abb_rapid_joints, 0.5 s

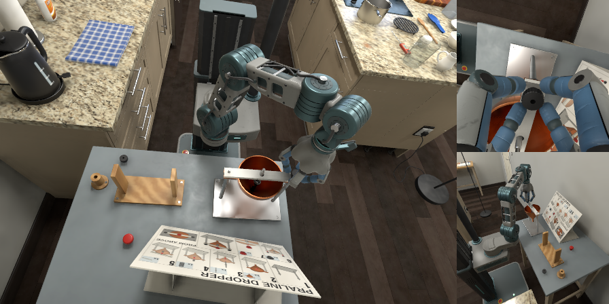R joints 5 -48 5 77 -1 98 77, 474 217 247, 0 0 -100, 84 -54 0, 33, tips 0 -26 158, 26 0 157, 0 26 158, -26 0 157. Torso joints 544. Base. Camera 778 -68 846, -51 12 -85, 0 99 14
MoveAbsJ [5.2,-48.1,5.4,76.5,-1.2,97.9,76.8], vmax, fine, tool0;
g_MoveTo 32.6;
Set_thumb [0.0,-25.8,157.6];
Set_index [25.7,0.0,157.2];
Set_middle [0.0,25.8,157.5];
Set_ring [-25.5,0.0,157.2];
Set_torso [543.8];
Set_base [0.0,0.0,0.0];

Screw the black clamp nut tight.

MoveAbsJ [11.9,-56.6,9.4,71.5,-1.6,99.1,10.5], vmax, fine, tool0;
g_MoveTo 32.3;
Set_thumb [0.0,-25.1,157.5];
Set_index [25.8,0.0,157.1];
Set_middle [0.0,25.7,157.5];
Set_ring [-25.3,0.0,157.1];
Set_base [0.1,0.0,0.0];
